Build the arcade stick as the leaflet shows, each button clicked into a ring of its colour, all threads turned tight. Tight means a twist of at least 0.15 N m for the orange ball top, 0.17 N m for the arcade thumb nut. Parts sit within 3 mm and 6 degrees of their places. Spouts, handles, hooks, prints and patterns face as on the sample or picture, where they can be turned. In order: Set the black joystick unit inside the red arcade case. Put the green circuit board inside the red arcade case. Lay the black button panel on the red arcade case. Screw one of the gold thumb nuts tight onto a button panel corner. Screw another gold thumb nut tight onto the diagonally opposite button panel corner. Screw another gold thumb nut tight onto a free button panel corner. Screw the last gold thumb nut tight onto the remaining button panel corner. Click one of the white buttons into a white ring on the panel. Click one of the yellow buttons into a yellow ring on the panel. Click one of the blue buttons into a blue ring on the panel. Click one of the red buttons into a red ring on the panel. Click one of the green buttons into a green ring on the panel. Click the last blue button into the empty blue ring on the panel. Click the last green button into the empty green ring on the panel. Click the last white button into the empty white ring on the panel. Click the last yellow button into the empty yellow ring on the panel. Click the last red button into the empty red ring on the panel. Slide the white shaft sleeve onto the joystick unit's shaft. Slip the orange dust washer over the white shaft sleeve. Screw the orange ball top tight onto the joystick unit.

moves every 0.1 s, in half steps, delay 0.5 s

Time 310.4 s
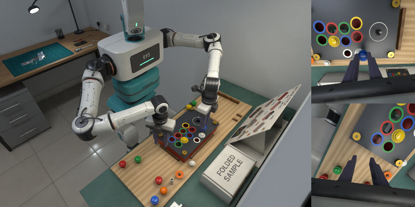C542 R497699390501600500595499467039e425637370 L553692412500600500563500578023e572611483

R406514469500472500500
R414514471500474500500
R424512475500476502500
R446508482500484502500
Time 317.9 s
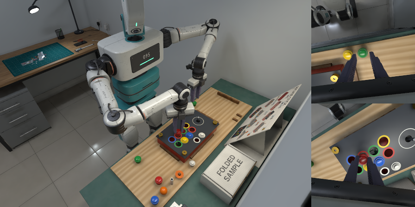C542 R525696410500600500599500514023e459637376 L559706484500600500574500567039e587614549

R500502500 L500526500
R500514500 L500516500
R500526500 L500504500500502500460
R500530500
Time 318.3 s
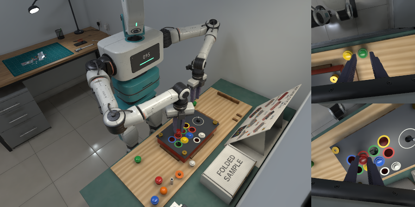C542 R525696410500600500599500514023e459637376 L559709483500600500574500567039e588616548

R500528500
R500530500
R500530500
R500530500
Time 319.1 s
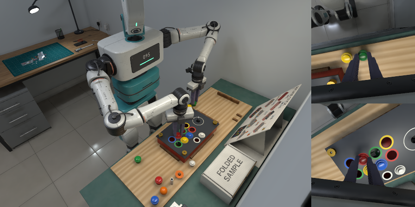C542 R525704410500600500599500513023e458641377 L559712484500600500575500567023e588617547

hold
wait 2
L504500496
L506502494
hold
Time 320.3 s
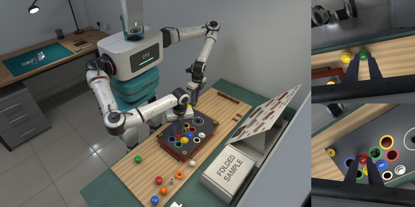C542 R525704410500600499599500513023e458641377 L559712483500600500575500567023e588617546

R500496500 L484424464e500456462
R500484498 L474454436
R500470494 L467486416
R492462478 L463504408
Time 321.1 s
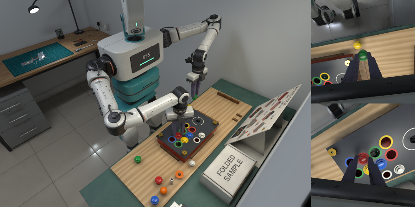C542 R525699409500600500599500513029e458639377 L553691467500600501575499567023e588605534

R461518406 L465510406
R463516406 L465512408
R461516406 L463512410
R461516406 L467510416
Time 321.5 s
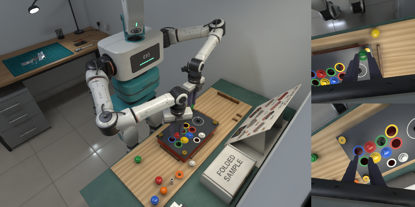C542 R520696395500600500599500513039e449636372 L546693449500600501575499567023e584604510

R463514406 L473508428
R463514406 L482506450
R463516406 L490504470
R461516406 L496502486
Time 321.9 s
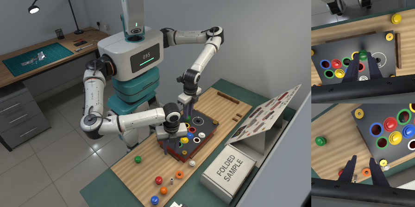C542 R510700372500600500599500513039e436636370 L537695427500600501575499567023e576608490

R463516408 L500500496
R467514414
R471512426
R478508446
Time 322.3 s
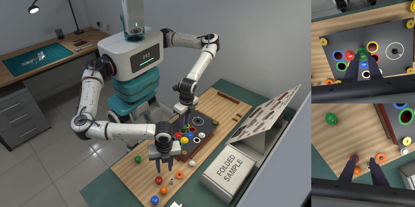C542 R503703353500600500599500513039e429635369 L533696417500600501575499567023e569611480

R488504468
R496500486
R498500496
hold
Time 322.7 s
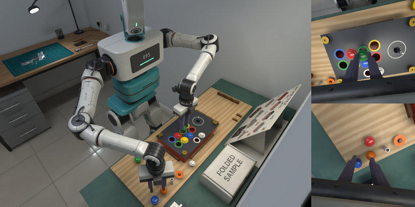C542 R495706335500600500599500513039e428635369 L533696417500600500575500567023e569611480

hold
hold
hold
hold
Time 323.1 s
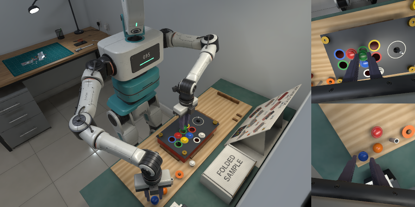C542 R493706330500600500599500513039e429635369 L533696417500600500575500567023e569611480

L498500502
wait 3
R502514500
R502526500
R502530500
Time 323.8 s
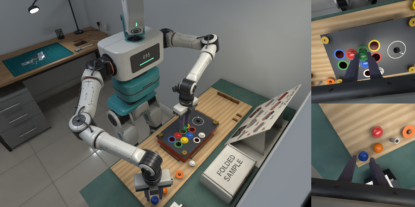C542 R493706330500600500599500513039e429635369 L533696417500600500575500567023e569611480

R502526500 L500502500
R500516500 L500514500
R500504500500500500461 L500526502
L500532502
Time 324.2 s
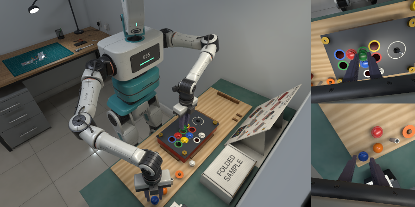C542 R493709330500600500599500513039e429636369 L533696417500600500575500567023e569611480

L500530500
L500530498e496510494
L500530500
L502534500
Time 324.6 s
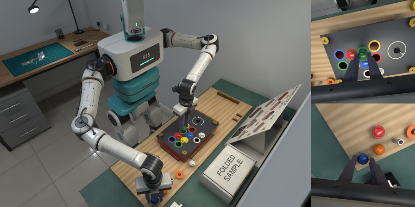C542 R493713330500600500599500513039e430638370 L533699417500600501575499567023e569612480

L502542500500500500500
hold
L502538500
hold
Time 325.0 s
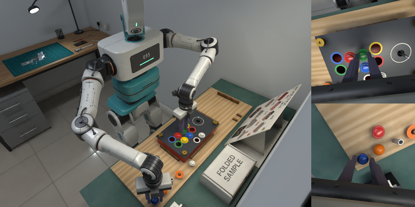C542 R493712330500600499599500513039e430637370 L533703417500600500575500567023e569614479

hold
hold
hold
hold
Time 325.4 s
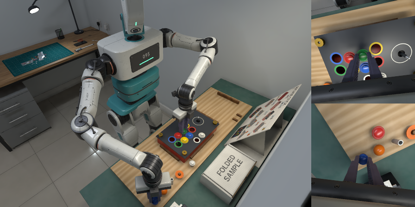C542 R493712331500600499599500513023e430638370 L533704417500600500574500567023e569614479

R502504496
R502506494
hold
R504506494
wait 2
R502490494 L500526500500500500510
R502470498 L500516500500500500506
R506444512 L500506500
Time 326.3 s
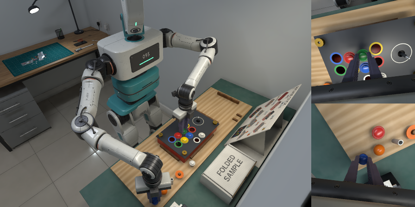C542 R493712331500600500599500513023e430638370 L533704417500600500574500567023e569614479

R510428530 L504500502
R522442560 L502498502500500500500
R527468588 L502496500
R531490602 L500484500
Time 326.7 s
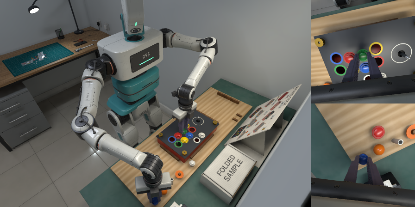C542 R494709330500600499599500513023e430636369 L532704417500600499574500567032e569614479

R533498604 L502470506500500500510
R533502606 L508466530
R533500604 L518472558500498500500
R533500604 L525486582
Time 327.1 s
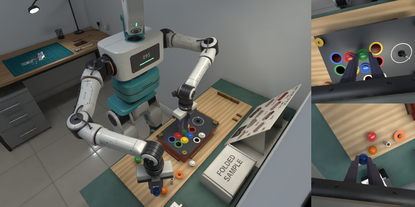C542 R497698340500600499599500513023e427633369 L533704417500600500574500567029e569614479

R533500604 L527498594500498500500
R533500604 L529506598e541486580
R533500602 L529506600502498500500e537486584
R531500596 L529506600502496500500e533494588
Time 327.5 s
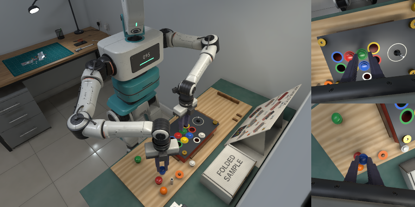C542 R505697366500600499599500513023e430634369 L535697424500600500574500567038e573609485

R527500584 L529506600e529498594
R518500560 L529506600502498500500e523500600
R512500538 L527508596502498500500
R506502518 L521524580502498500500
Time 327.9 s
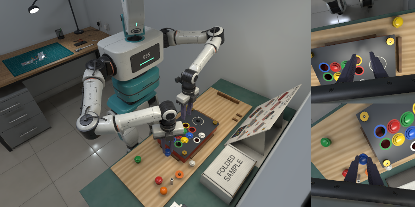C542 R511697386500600499599500513023e440636370 L540697442500600499573500568039e583606503

L518538558502498500500
L510538532
L502530512
L500516502
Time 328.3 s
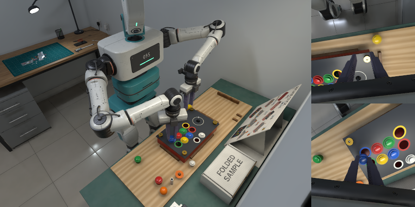C542 R517696403500600499599500513023e449638373 L547699467500600499572501570039e588607526

hold
L500500498
hold
hold
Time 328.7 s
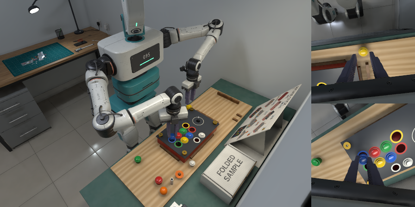C542 R517697403500600500599500513023e449638373 L550705475500600499571500570039e589611534

hold
R498498502
R498496504
hold
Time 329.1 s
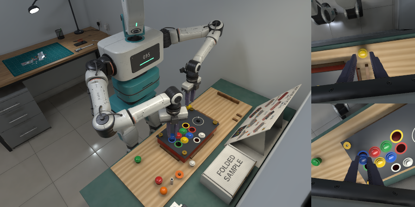C542 R517697403500600500599500513023e449638373 L550706475500600500571500570039e589612533

hold
L500514500
L500526500
L500528500
R500502500 L500524500
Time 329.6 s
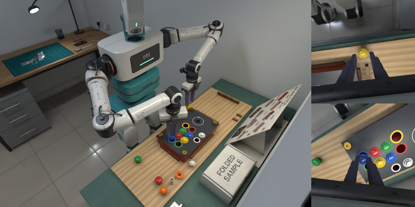C542 R517696404500600500599500513023e449638373 L550706475500600500571500570039e589612533

R500514500 L500514500
R502526498 L500506500500500500461
R500530498
R500530500
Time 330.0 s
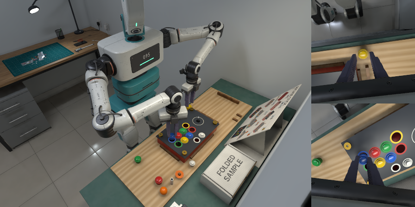C542 R517696404500600500599500513023e449638373 L550710475500600500571500570039e589614532

R500530500
R500530500
R500534500 L500500500
R500542500
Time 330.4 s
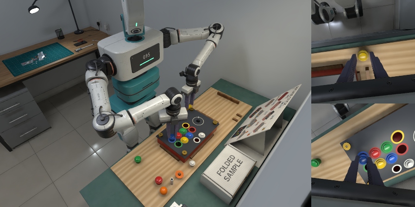C542 R517701404500600500599500513023e449640373 L550713475500600500571500570039e589615531

R498542500
hold
hold
hold
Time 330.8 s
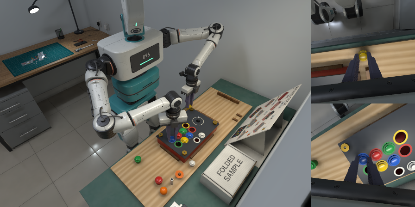C542 R517703404500600499599500513023e448641374 L549712475500600500571500570023e589615531

L502500496
L504500494
L506500494
hold
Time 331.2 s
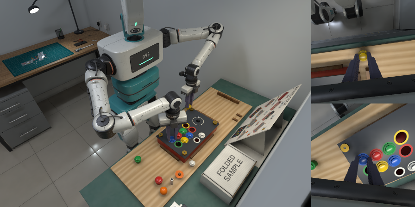C542 R517704404501600499599499513023e448641373 L549713475500600500571500570023e589615531

hold
hold
R500526500502500502510
R500514500502500502506
R500506500
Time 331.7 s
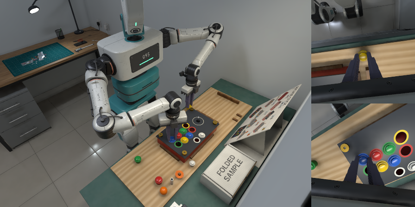C542 R517704404501600499599499513023e448641373 L550712475500600500571500570023e589615531

R500500500
R500498500
R500496500
R500484498
R498470498500498500500
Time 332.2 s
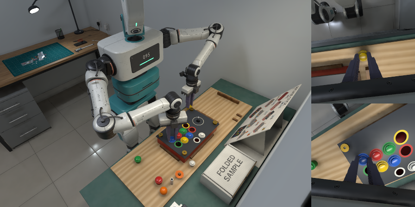C542 R517704404500600500599500513030e448641373 L550713475500600500571500570023e589615531

R480464490500494500500
R458466478500490500510
R434488466500486500500
R418514459500482500500
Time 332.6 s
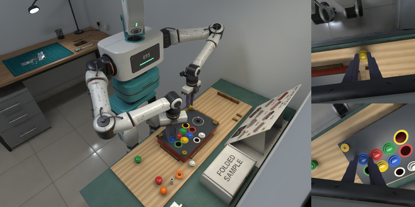C542 R517701403500600500599500513029e448640373 L550712475500600500571500570023e589615531

R410528455500480500500
R412526455500478500500
R412526455500478502500
R412526455500480502500
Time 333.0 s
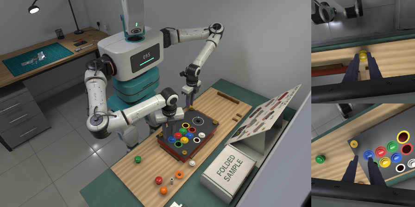C542 R508696399500600500598500520029e439637370 L550713475500600500571500570023e589615531

R420524459500482502500
R430520466500484500500
R450514476500488500500
R470510484500494502500
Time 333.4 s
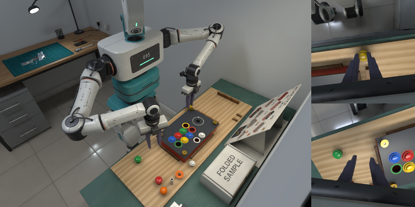C542 R486702388500600500593500538039e416636370 L550713475500600500571500570023e589615531

R488504492500498502500
hold
R500500500
hold
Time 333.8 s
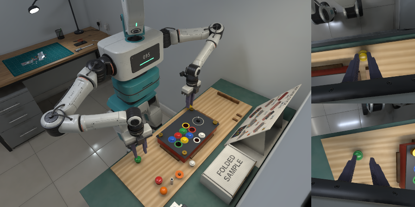C542 R474706381501600500588499547039e399633374 L550713475500600500571500570023e589615531

R500502500
R500514500
R500526500
R500528500
R500524502
R500514502
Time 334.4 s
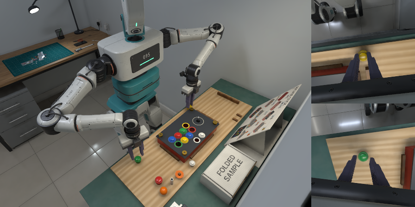C542 R472707380500600500588500548039e397633375 L550713475500600500571500570023e589615531

hold
hold
R500500500500500500460
hold
